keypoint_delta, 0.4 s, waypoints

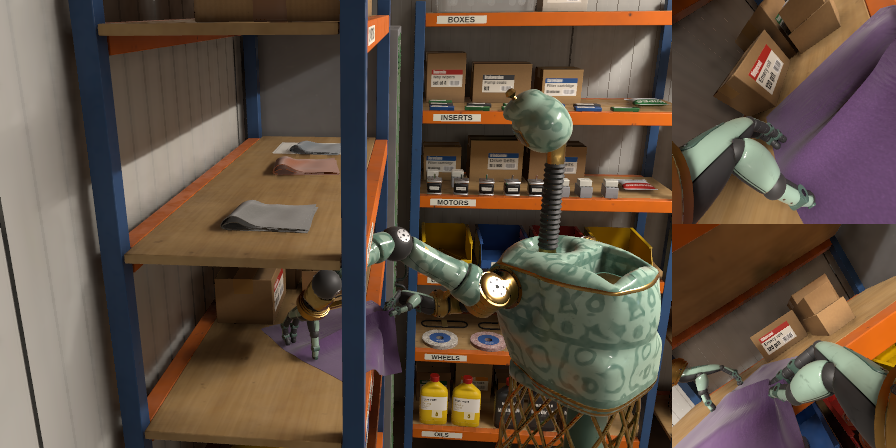R 116 654 1366, -68 11 -73, -73 -11 67, 0, tips 13 32 105, 17 43 106, 5 42 107. L -74 662 1220, -1 100 1, 63 1 -78, 70, tips 12 2 104, 18 -80 105, 3 -80 106. Camera 1856, 0 31 95, 100 1 0

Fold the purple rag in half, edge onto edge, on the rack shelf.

R502499502500500499500500499t502525488i499483492m499489494 L502503501492500510508500491t500489501i500507500m500504500
